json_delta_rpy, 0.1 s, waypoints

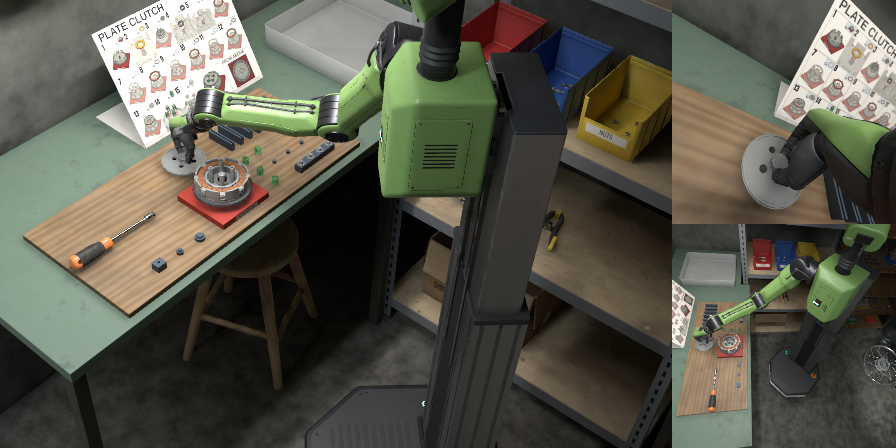R 538 -460 894, 2 1 -100, 56 -83 0, 11, tips 15 28 124, 15 64 125, 7 44 63, -10 42 56. Base. Camera 318 1284 2317, -6 -72 -69, -100 5 4

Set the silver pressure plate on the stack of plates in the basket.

{"arm": {"position": {"x": 0.9, "y": 10.1, "z": 24.8}, "rotation": {"roll": -0.1, "pitch": 0.0, "yaw": 1.1}, "grip": 0.00, "thumb": {"thumb_x": 1.9, "thumb_y": 19.5, "thumb_z": -6.0}, "index": {"index_x": 3.2, "index_y": -18.6, "index_z": -6.5}, "middle": {"middle_x": 0.0, "middle_y": 0.1, "middle_z": -0.2}, "ring": {"ring_x": 0.0, "ring_y": -1.2, "ring_z": 1.3}}}
